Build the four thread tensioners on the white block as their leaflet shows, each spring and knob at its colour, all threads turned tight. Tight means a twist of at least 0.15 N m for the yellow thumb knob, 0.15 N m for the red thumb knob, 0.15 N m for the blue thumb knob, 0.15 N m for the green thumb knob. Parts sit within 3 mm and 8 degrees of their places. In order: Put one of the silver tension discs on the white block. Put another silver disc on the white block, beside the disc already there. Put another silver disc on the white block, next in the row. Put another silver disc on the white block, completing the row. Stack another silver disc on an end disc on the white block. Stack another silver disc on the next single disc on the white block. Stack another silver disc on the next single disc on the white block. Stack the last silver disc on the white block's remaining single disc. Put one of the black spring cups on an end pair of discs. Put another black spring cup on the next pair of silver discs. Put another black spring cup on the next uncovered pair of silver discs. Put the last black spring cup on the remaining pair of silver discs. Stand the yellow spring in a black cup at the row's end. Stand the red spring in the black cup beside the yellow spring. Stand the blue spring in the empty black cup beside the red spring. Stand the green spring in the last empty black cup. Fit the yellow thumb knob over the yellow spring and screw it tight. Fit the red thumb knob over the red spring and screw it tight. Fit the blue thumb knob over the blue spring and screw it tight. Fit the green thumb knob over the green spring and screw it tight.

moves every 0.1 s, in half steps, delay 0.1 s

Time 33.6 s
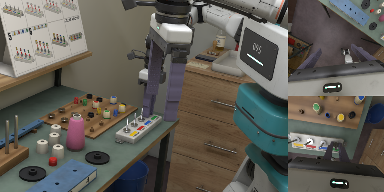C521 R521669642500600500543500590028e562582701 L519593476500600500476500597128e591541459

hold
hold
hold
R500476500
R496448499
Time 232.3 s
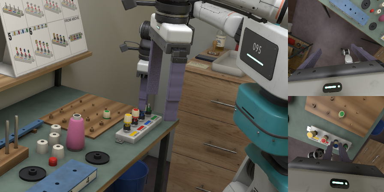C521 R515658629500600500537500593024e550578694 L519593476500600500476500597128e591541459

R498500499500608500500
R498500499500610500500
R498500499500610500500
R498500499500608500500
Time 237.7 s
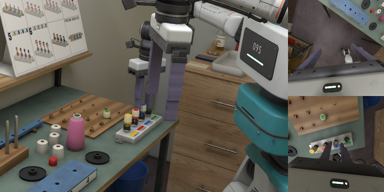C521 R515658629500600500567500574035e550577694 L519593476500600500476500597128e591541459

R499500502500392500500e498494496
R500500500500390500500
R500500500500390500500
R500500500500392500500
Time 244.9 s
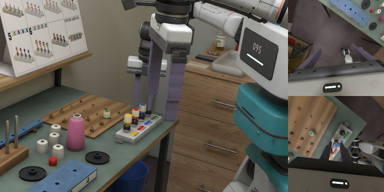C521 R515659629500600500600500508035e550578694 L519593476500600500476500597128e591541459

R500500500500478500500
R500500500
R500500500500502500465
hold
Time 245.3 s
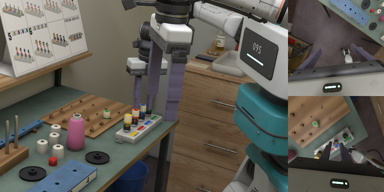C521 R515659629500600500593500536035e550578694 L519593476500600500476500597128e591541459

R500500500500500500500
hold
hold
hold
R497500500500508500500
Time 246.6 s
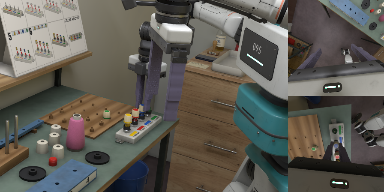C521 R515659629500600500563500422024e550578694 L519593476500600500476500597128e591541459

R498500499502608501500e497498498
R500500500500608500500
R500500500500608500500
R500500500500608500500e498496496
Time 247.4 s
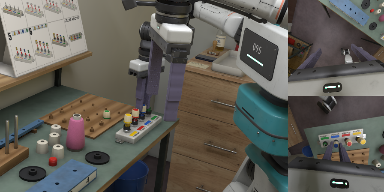C521 R515659629500600500425500433025e550577694 L519593476500600500476500597128e591541459

R498502499500610500500e500494500
R498502499500604500500
R498502499500566500500
R497502500500524500500
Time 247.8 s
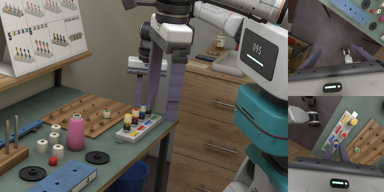C521 R515659629500600500400500507024e550577694 L519593476500600500476500597128e591541460

R499502502
hold
R499502502500502500511
hold
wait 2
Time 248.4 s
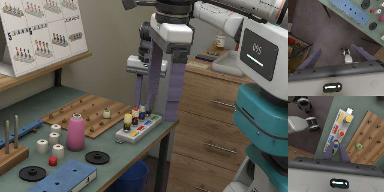C521 R515659629500600500401500517023e550577694 L519593476500600500476500597128e591541460

hold
hold
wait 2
R497480500500488500500
R494462501500472500500
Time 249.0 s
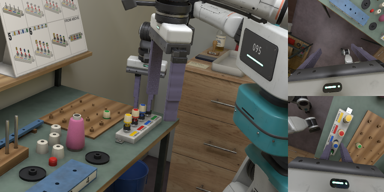C521 R515659629500600500402500518035e550577694 L519593476500600500476500597128e591541460

R486468502500446500500
R480486503500420500500
R476496505500406500500
R476498505500404500500e494494495
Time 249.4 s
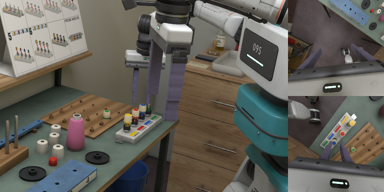C521 R512653630500600500402500479035e550576694 L519593476500600500476500597128e591541460

R479500505500404500500e494494495
R478500504500404503500e495496496
R476500505499404502500e495500496
R476500505500402500500e494500495
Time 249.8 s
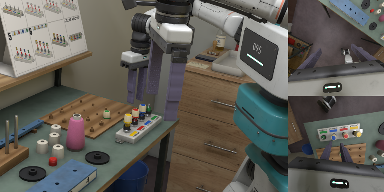C521 R507653631500600500449500414035e548576693 L519593476500600500476500597128e591541459

R478500506500402500500e494502495
R478500506500404500503e495498496
R476500505499404502500
R476500505499404502500
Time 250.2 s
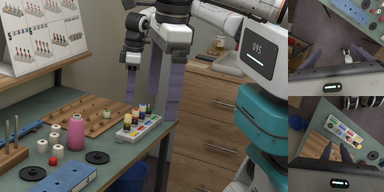C521 R502653632501600500510500401035e547575692 L519593476500600500476500597128e591541459

R476500505502404501500
R478500504502404501500
R478500504500404500500e491494491
R476500505500404500500
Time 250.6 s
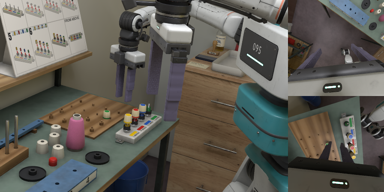C521 R497653633500600500579500439038e545575690 L519593476500600500476500597128e591541459

R476500505500404500500
R478502506500404500500
R478504506500404500500
R476506505500404500500
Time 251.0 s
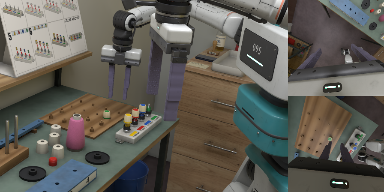C521 R492653634500600500600500498038e543576688 L519593476500600500476500597128e591541460

R478510504500404500500e490498490
R478516504499404502500
R476530505499406502500
R481544506500414500500
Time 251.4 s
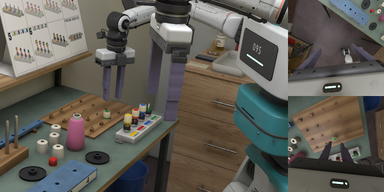C521 R487655635500600500576500565038e541576686 L519593476500600500476500597128e591541460

R488548503500446500500
R494542501502478501500
R500526500
hold
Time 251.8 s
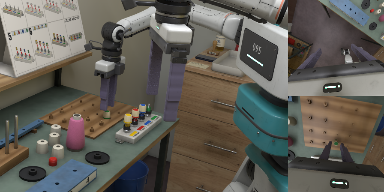C521 R485665636500600500542500591038e539580685 L519593476500600500476500597128e591541459

R500500500
hold
hold
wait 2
R499510502
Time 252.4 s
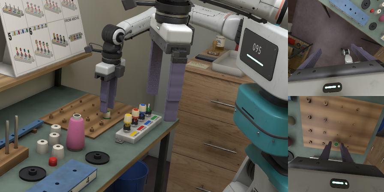C521 R485666636500600500542500591038e539580684 L519593476500600500476500597128e591541459

R499520502
R502524501
R502520501
hold
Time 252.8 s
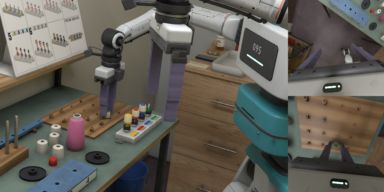C521 R485670636500600500543500591038e539582684 L519593476500600500476500597128e591541459

hold
R498500499500500500463
hold
hold
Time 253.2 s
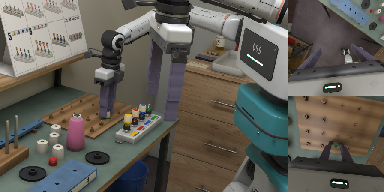C521 R484671636500600500543500590031e538582684 L519593476500600500476500597128e591541459

hold
hold
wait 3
R500474500
R500446500e506476505
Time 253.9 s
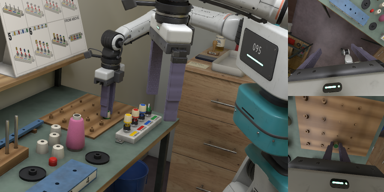C521 R484669636500600501542500591024e539582684 L519593476500600500476500597128e591541459

R503422500498498499500e510466507
R510414503498492499500e517472515
R541430508500466500500
R575458512501438498500
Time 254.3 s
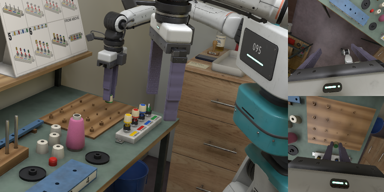C521 R486653637499600499537501593024e541577686 L519593476500600500476500597128e591541459

R595480515501422498500
R604494516501414498500
R605500515501410498500
R601504514500416497500
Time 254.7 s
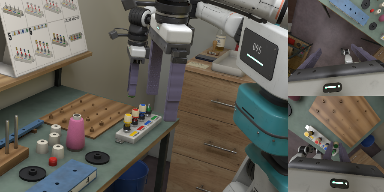C521 R507649640499600500478500598024e553578697 L519593476500600500476500597128e591541459

R572514510500440497500
R542524506500464497500
R518518503501484498500
hold
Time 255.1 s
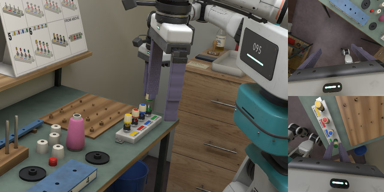C521 R521652642500600500443500582024e564582703 L519593476500600500476500597128e591541459

hold
hold
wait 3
R501508498
R501514498
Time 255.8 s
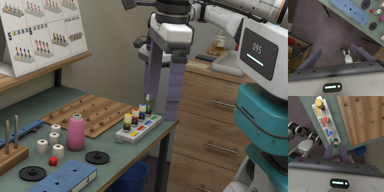C521 R521653642500600500442500582024e564582703 L519593476500600500476500597128e591541459

R501516498
R498516499
R500516500
R500514500
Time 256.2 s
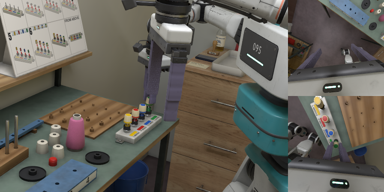C521 R521656641500600500442500582024e564582702 L519593476500600500476500597128e591541459

hold
hold
hold
R500504500500544500500
R499504502500588500500
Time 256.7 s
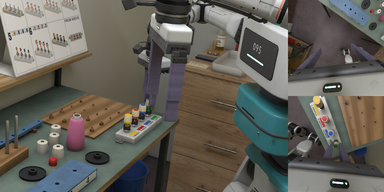C521 R521657641500600500442500582024e564582702 L519593476500600500476500597128e591541459

R500504503498606499500
R500504503498608499500
R502504501500608500500e500494500 Le500500500
R502504501500608500500
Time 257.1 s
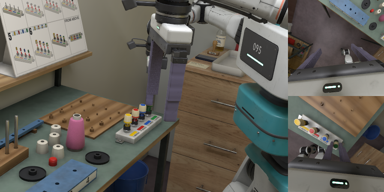C521 R521657642500600500511500599024e564583703 L519593476500600500476500597128e591541459

R502504501498606499500
R502504501498606499500
R502504501500608500500
R502504501500608500500
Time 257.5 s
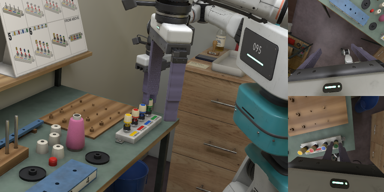C521 R521658642500600500578500562024e564582703 L519593476500600500476500597128e591541459

R502504501500608500500
R502504501500608500500
R502504501500608500500
R503504500500608500500
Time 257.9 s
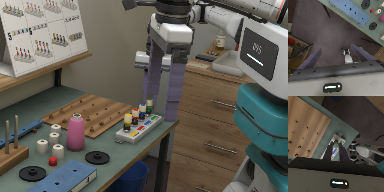C521 R521658642500600500599500487024e564583703 L519593476500600500476500597128e591541459

R501504498500608500500
R501504498500608500500e503496500
R501504498500608500500
R501504498500608500500
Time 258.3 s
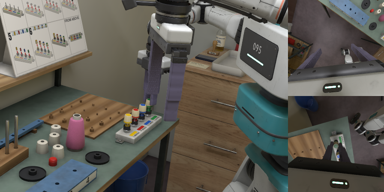C521 R521658642500600500559500419024e564583703 L519593476500600500476500597128e591541459

R501504498500606500500
R500504500500606500500
R500504500500608500500
R500504500500608500500
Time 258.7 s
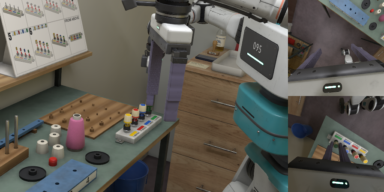C521 R521658641500600500484500401024e564583703 L519593476500600500476500597128e591541459

R500504500500608500500e498494499 Le502500501
R500504500500608500500
R500504500500608500500
R500504500500608500500
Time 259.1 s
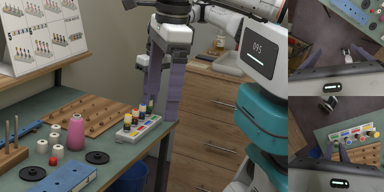C521 R521658641500600500412500452024e564582703 L519593476500600500476500597128e591541459

R500504500500608500500
R500504500500600500500
R500504500500562500500
R500504500500522500500
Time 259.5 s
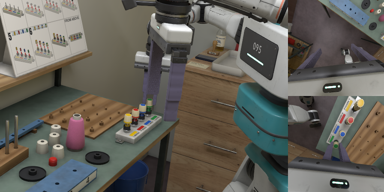C521 R521658641500600500402500518024e564583703 L519593476500600500476500597128e591541459

hold
hold
R500504500500500500511
hold
hold
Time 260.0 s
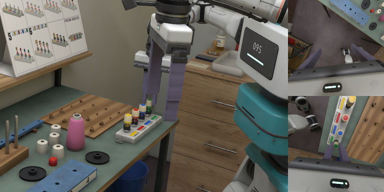C521 R521658641500600500404500527024e564583702 L519593476500600500476500597128e591541459

hold
R500500500500476500500
R500500500500432500500
R500500500500402500500
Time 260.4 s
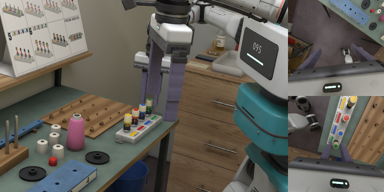C521 R521658641500600500402500521035e564583702 L519593476500600500476500597128e591541459

R500500500500394500500
R500498500500392500500e500494500 Le502500501
R502498501500390500500
R500498500500390500500
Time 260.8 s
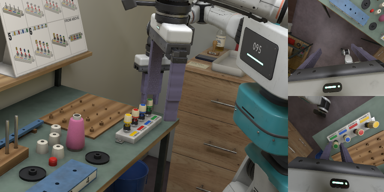C521 R521658641500600500415500447035e564582702 L519593476500600500476500597128e591541459

R500502500500392500500
R499500502499392502500
R499500502500390500500
R500500500500390500500
